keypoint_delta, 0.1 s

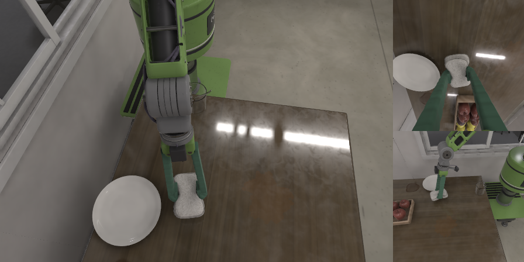R -56 663 190, 3 96 -27, 100 -1 8, 52. Camera 742, -4 87 49, 100 5 0

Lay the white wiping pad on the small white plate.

R450500492502499500493501498
